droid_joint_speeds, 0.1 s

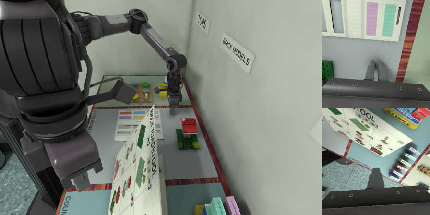R joints 144 25 -134 90 -76 47 75, 515 -200 360, 0 -1 -100, 91 -42 0, 0. L joints 96 77 -123 95 -63 -1 -41, 406 454 18, 0 0 -100, -52 85 0, 8. Torso joints 717. Base. Camera 699 -300 642, -34 73 -59, 89 45 4

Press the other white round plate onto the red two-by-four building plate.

[0.00, 0.00, 0.00, 0.01, 0.00, 0.00, 0.00, 0.99, 0.16, 0.11, 0.08, 0.13, -0.22, -0.04, -0.12, 1.00, 0.001, 0.000, 0.000, 0.00]
